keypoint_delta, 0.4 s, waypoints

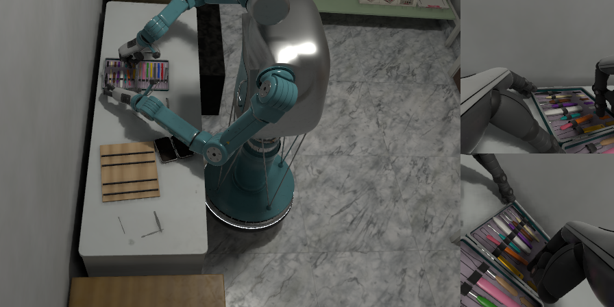R -218 1389 1355, 2 100 9, -100 2 -7, 0, tips 21 44 81, 17 48 125, 6 43 75. L -231 1398 1240, -10 57 81, 99 8 6, 96, tips 15 12 123, 21 -106 124, 4 -106 125. Base. Camera 1598, 10 82 57, 99 -13 0

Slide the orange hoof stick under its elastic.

R528503517436498494437488495t500500499i500500500m500500500 L500500500t500500501m500500500 B500500500
